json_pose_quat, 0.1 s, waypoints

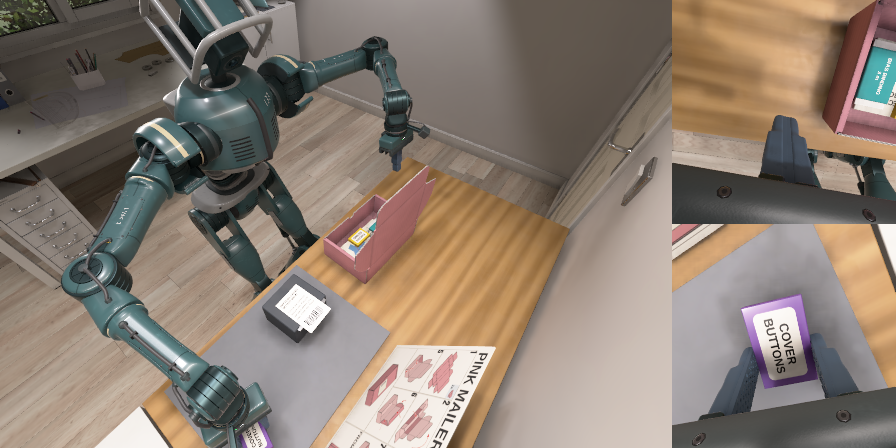R 526 -521 876, 13 -5 -99, -37 -93 0, 48. L 441 259 974, 16 -1 -99, -16 -99 -2, 0. Base. Camera 729 -502 1621, -37 54 -76, 83 56 -1
{"right": {"position": [0.526, -0.521, 0.876], "rotation": [0.013, 0.980, -0.188, 0.070], "gripper": 0.048}, "left": {"position": [0.441, 0.259, 0.974], "rotation": [0.001, -0.994, 0.079, -0.080], "gripper": 0.000}, "base": [0.000, 0.000, 0.000]}

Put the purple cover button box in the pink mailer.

{"right": {"position": [0.524, -0.513, 0.907], "rotation": [0.013, 0.980, -0.188, 0.069], "gripper": 0.037}, "left": {"position": [0.440, 0.259, 0.973], "rotation": [-0.006, -0.993, 0.079, -0.082]}}
